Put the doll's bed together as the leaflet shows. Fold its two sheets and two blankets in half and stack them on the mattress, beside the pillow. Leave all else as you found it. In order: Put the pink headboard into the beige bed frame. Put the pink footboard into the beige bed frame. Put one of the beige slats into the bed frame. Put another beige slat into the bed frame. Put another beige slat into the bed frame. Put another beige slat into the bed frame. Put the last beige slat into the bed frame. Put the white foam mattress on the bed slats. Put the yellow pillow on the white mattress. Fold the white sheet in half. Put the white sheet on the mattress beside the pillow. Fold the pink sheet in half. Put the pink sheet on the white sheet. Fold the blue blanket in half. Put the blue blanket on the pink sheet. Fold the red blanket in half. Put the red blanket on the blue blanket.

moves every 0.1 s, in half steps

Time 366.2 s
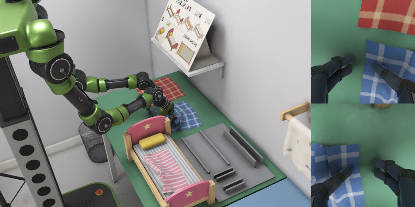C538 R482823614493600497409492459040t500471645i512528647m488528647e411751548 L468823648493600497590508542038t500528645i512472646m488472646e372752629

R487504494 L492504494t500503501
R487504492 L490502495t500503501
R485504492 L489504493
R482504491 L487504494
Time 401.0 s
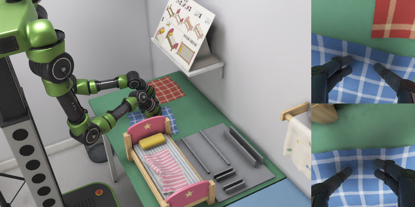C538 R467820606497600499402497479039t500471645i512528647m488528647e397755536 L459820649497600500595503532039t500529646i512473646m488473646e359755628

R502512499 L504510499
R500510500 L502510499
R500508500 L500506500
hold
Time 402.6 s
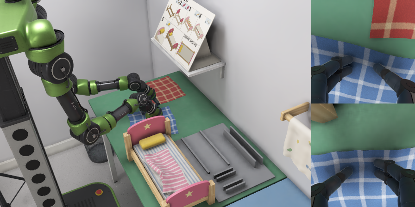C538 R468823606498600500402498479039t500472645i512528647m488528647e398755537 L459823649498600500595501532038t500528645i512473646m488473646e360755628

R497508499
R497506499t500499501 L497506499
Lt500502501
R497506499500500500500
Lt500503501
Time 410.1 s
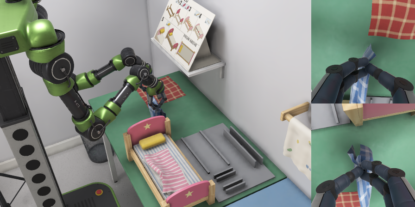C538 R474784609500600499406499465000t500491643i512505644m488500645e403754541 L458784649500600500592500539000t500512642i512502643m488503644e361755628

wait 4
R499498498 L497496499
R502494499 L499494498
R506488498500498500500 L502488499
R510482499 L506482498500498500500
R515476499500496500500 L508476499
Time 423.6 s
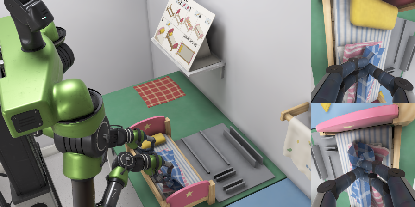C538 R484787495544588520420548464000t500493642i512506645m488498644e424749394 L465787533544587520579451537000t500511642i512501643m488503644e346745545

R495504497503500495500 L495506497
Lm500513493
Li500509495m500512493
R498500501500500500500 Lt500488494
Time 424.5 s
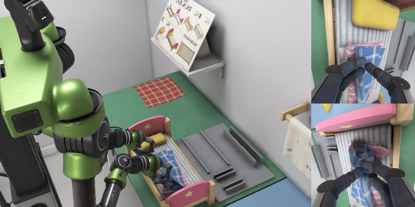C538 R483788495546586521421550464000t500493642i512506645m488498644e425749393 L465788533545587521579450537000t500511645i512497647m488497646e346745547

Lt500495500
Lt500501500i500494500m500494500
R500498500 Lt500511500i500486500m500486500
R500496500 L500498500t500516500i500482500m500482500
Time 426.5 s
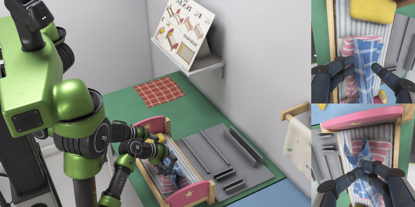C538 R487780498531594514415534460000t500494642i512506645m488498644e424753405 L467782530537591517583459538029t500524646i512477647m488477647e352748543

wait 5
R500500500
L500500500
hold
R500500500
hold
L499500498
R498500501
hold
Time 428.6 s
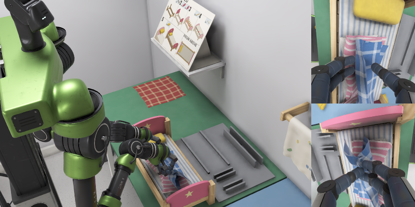C538 R487780499531594514415534460000t500494642i512506645m488498644e424753405 L469786530530594515584466543029t500524646i512477647m488477647e355750541

L504512499495496510500
L504514499495494510500
L504516499497494509500
L504516499496494508500
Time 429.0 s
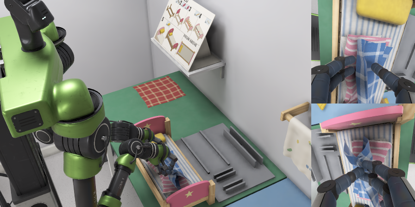C538 R487780498531594514415534460000t500494642i512506645m488498644e424753405 L469788529525596513584472547029t500524646i512477647m488477647e359751539

L502518499494494508500
L500516500494494508500
L500514500496494508500
L500512500496496508500
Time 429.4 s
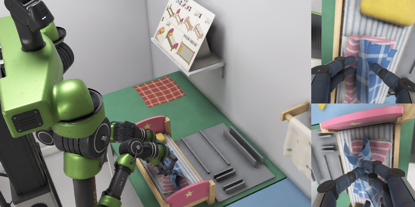C538 R487780498531594514415534460000t500494642i512506645m488498644e424753405 L469791529520597512583477550029t500524646i512477647m488477647e361752537

L500510500
L500506500499498503500
hold
hold
hold
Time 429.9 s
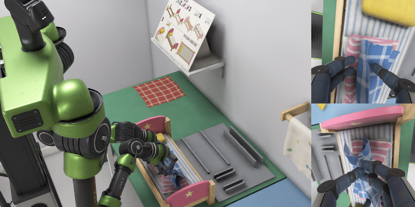C538 R487780498531594514415534460000t500494642i512506645m488498644e424753405 L470792529518598511583479551029t500524646i512477647m488477647e362753537

L500502500
L500504500
L500504500
L500504500
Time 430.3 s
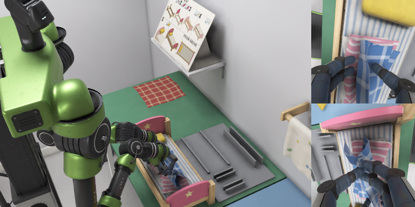C538 R487780498531594514415534460000t500494642i512506645m488498644e424753405 L470793529518598511583479551029t500524646i512477647m488477647e362753537

hold
hold
hold
Lt500495500i500505500m500505500
hold
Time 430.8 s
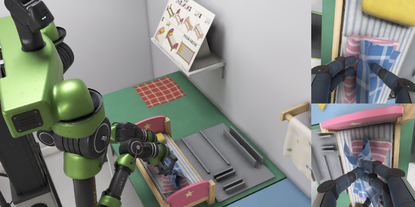C538 R487780498531594514415534460000t500494642i512506645m488498644e424753405 L470793530518598511583479551025t500521646i512479647m488479647e362753537

Lt500495500i500505500m500505500
Lt500495500i500505500m500505500
Lt500495500i500505500m500505500
Lt500495500i500505500m500505500
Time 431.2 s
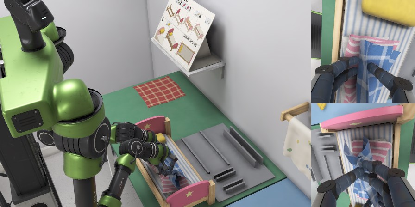C538 R487780498531594514415534460000t500494642i512506645m488498644e424753405 L470793530518598511583479551013t500515646i512485647m488485647e362753537

Lt500495500i500505500m500505500
Lt500495500i500505500m500505500
Lt500495500i500506500m500505500
Lt500495500i500506500m500505500
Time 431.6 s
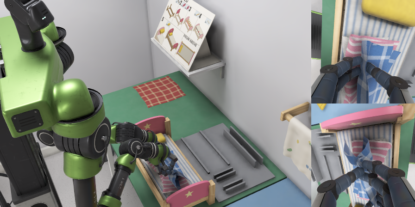C538 R487780498531594514415534460000t500494642i512506645m488498644e424753405 L470793530518598511583479551001t500509646i512491647m488491647e362753537

Lt500495500i500506500m500505500
Lt500495500i500506500m500506500
Lt500494499i500507499m500506499
Lt500498499m500507499
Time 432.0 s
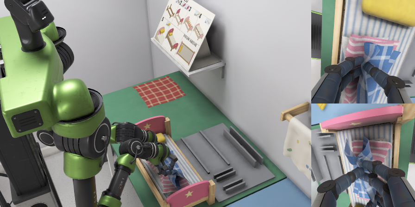C538 R487780498531594514415534460000t500494642i512506645m488498644e424753405 L470793530518598511583479551000t500508647i512493649m488494648e362753537

Lt500488494i500511495m500509496
Lt500479489i500518491m500515492
Lt500473484i500522488m500520489
hold
Lm500519490
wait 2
R500498500
R502496499 L500496500
R504492501499500503500 L501492502498500501500
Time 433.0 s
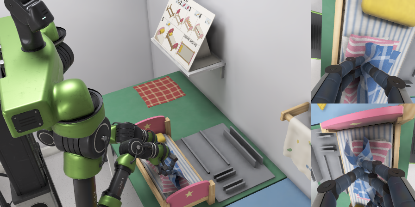C538 R487780499531594514415534460000t500494642i512506645m488498644e424753405 L470793530518598511583479551000t500507646i512495648m488496647e362753537

R507490502 L503488501
R510486505497498505500 L505482503499500503500
R513482506497498505500 L506478504
R515480508496498508500 L508474506499500503500
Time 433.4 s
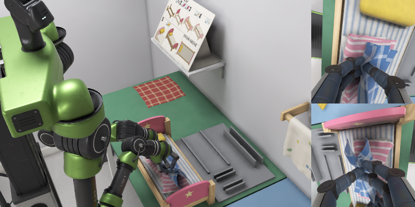C538 R488778499528595513414531460000t500494642i512506645m488498644e424754408 L471790530517598510584480551000t500507646i512495648m488496647e364753536

R518480511496496508500 L509474508499500503500
R521480512496496508500 L511474509499500503500
R521482512496496508500 L514474510499500504500
R523484511496498508500 L514474510497500505500
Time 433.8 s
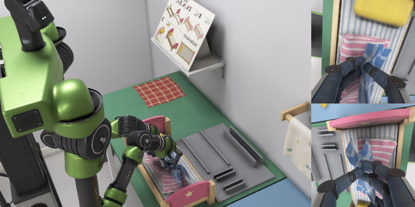C538 R492775501524596512414526457000t500494642i512506645m488498644e426755415 L473786532515598509584482551000t500507646i512495648m488496647e367754534

R523484511496498508500 L514474510
R523484513494498508500 L515474512497500503500
R523486513494496508500 L515476512
R523486513496496508500 L516476511497500505500
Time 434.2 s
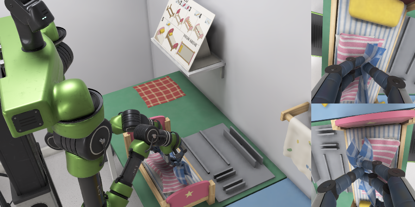C538 R496773503519598509413521455000t500494642i512506645m488498644e429756422 L475782533513599508584485552000t500507646i512495648m488496647e371755532

R523488513496496508500 L516478511
R523488513496498508500 L516478511497500505500
R524490515496498508500 L517480513497498505500
R524492515496498508500 L518480515497498505500
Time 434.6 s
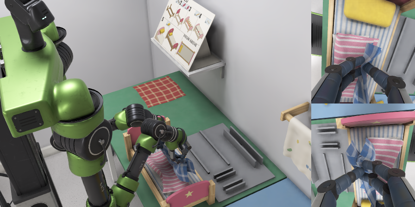C538 R500771506514599507413516453000t500494642i512506645m488498644e433757429 L478779536510599506585488552000t500507646i512495648m488496647e377756531

R524492515496496506500 L520480515497500505500
R524492515496496506500 L520480515496500506500
R523492513496496506500 L520482515496500506500
R524494515498496507500 L520484515497500505500
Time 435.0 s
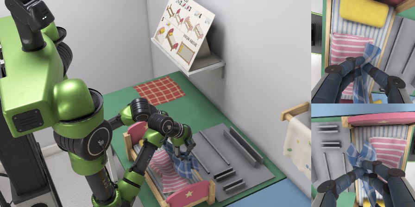C538 R504770508510599505414511451000t500494642i512506645m488498644e438756435 L482776538507600504585492553000t500507646i512495648m488496647e384756530

R524496515498496507500 L520486515497500505500
R524498515497496505500 L520488515497500505500
R521498514497496503500 L520490515
R518500511497496503500 L517494513499500503500
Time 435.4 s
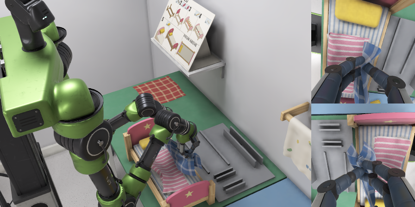C538 R508770511506600504414507449000t500494642i512506645m488498644e442755440 L485774541504600503585495553000t500507646i512495648m488496647e390756530

R514500510 L514494510499500503500
R508500506499498503500 L509496508
R506498504 L505498503
L503498501
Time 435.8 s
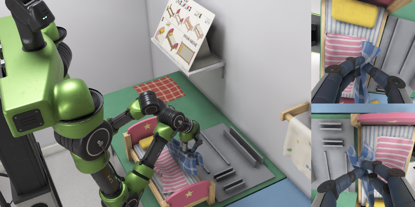C538 R511770512505600503415505448000t500494642i512506645m488498644e444755442 L488773542503600502585497552000t500507646i512495648m488496647e393756530

L500498500
hold
hold
hold
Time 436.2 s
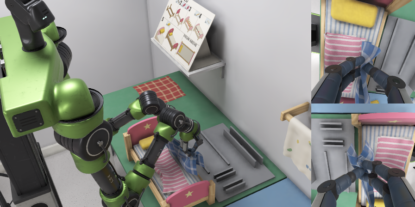C538 R511770513505600503415505448000t500494642i512506645m488498644e444755443 L488773542503600502585497553000t500507646i512495648m488496647e394756530

hold
hold
hold
hold
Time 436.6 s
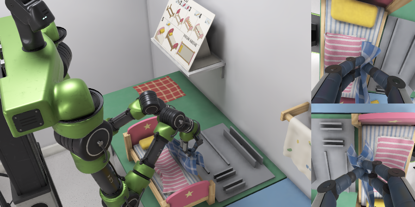C538 R511770513505600503415506448000t500494642i512506645m488498644e444755443 L488773542503600502585497553000t500507646i512495648m488496647e394756530

hold
hold
hold
R497502497 L497500497
R495504497 L494502496499500498500
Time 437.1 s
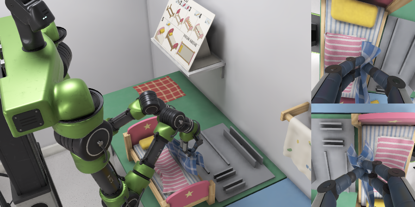C538 R511770512505600503415505448000t500494642i512506645m488498644e444755442 L488773542503600502585497553000t500507646i512495648m488496647e394756530

R494510494501502497500 L492504494501502496500
R491514492503502495500 L487506492504502492500
R487518492504502492500 L484510490505504490500
R484520490506502492500 L481512487507504489500
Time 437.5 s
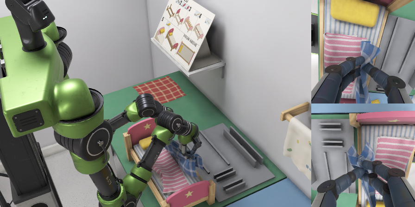C538 R509772511507600504415509449000t500494642i512506645m488498644e442755440 L486775541507600504586492551000t500507646i512495648m488496647e389757530

R481522487506504492500 L481514487507504489500
R480522485505504490500 L481514487506502487500
R478520484507504489500 L482514489506502487500
R476518485507502489500 L482512489506504487500
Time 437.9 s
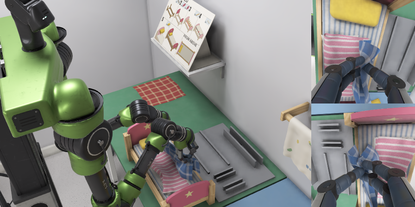C538 R506776509513599508414515451000t500494642i512506645m488498644e437756434 L483777539514599507585484549000t500507646i512495648m488496647e381756530

R475516483507502489500 L480512490507504489500
R475516483506502487500 L480514490507504489500
R474516485506504487500 L480516490507502489500
R474518485506504487500 L482516489506502487500
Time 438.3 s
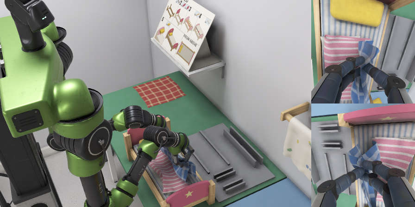C538 R503779507520597511415523453000t500494642i512506645m488498644e431756426 L480780538520597511585477547000t500507646i512495648m488496647e373755531

R474518485507504489500 L480514490506504487500
R474518485507502489500 L480514492506504487500
R474516485507502489500 L480514492506504487500
R473516483504502488500 L480516492506502487500
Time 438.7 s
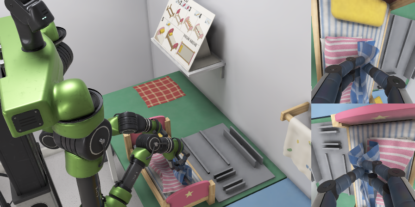C538 R498782505526595514416530455000t500494642i512506645m488498644e427756418 L478782537528595514584469544000t500507646i512495648m488496647e365754533

R473516483504502488500 L480516492506502487500
R472516486506502487500 L482516491506502487500
R474516485507502489500 L482516491504502488500
R474518485507504489500 L482516491504502488500
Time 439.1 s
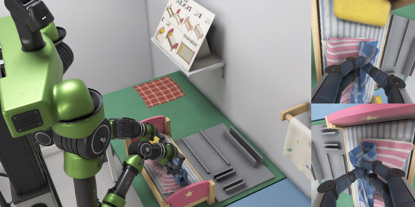C538 R494785503533593517417537458000t500494642i512506645m488498644e424754411 L475785535534592517582462542000t500507646i512495648m488496647e358751536

R474518485506504487500 L482516491504504488500
R475518487506504487500 L485516492507504489500
R475520487506502487500 L485516492507504489500
R475520489506502487500 L485516494506502487500
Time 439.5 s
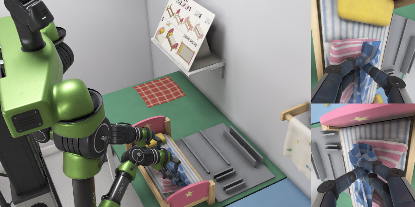C538 R490788501540590520419544461000t500494642i512506645m488498644e423753403 L473788534541589519580455539000t500507646i512495648m488496647e353749539

R477520489506502487500 L485516494504502488500
R480518490504504488500 L487514494505504490500
R482514491505504490500 L489510493505504490500
R485510492504502492500 L490510495504502492500
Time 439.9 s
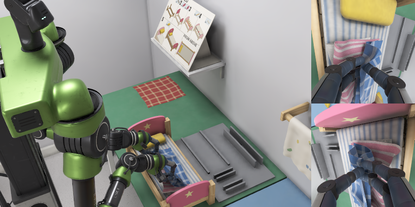C538 R487791499546586522422551464000t500494642i512506645m488498644e424751398 L471790533546586521578449536000t500507646i512495648m488496647e350747542

R489508493503502495500
R492506496 L496504499501500497500
R495504497501500497500 L498502501501500497500
hold
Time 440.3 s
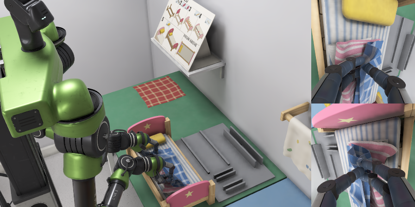C538 R486792499548585522423553465000t500494642i512506645m488498644e425751396 L470791533548585522577447536000t500507646i512495648m488496647e349747544

hold
hold
hold
R500500500501500497500 L497500499501500497500
R500502500503500495500 L497502499504500494500
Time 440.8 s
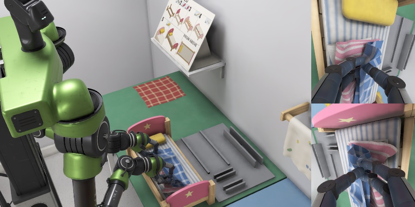C538 R486792499549584523423554465000t500494642i512506645m488498644e425750396 L470791533549584522576446536000t500507646i512495648m488496647e349747544

R498502501503500491500 L496502499506500492500
R497504499504500488500 L496504499506500487500
R497506499506500485500 L496504499506500485500
R499506498508500485500 L497504497508500485500
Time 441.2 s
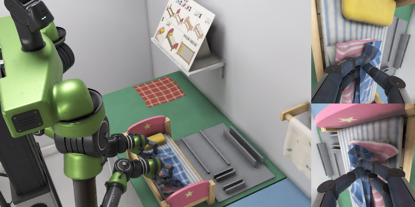C538 R486792499554580525427560466000t500494642i512506645m488498644e426750395 L470792533555580525573440534000t500506646i512495648m488496647e348746547

R499506498508500485500 L497504497508500485500
R497506499508500485500 L496506499508500485500
R497504499508500485500 L496506499508500485500
R497504499506500487500 L496506499506500485500t500475486
